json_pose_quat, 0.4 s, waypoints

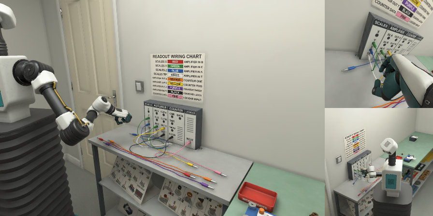R 369 -433 144, 29 -4 -96, 48 -86 18, 12, tips 17 28 106, 17 66 108, 7 44 74, -10 40 66, -21 39 60. Base. Camera -756 -966 595, 93 23 -28, 23 -97 -2
{"arm": {"position": [0.369, -0.433, 0.144], "rotation": [0.057, 0.954, 0.261, 0.138], "gripper": 0.012, "thumb": [0.017, 0.028, 0.106], "index": [0.017, 0.066, 0.108], "middle": [0.007, 0.044, 0.074], "ring": [-0.010, 0.040, 0.066], "little": [-0.021, 0.039, 0.060]}, "base": [0.000, 0.000, 0.000]}

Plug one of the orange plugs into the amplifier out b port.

{"arm": {"position": [0.352, -0.391, 0.093], "rotation": [-0.062, 0.872, 0.471, 0.116], "thumb": [0.017, 0.027, 0.107], "ring": [-0.010, 0.041, 0.066]}}
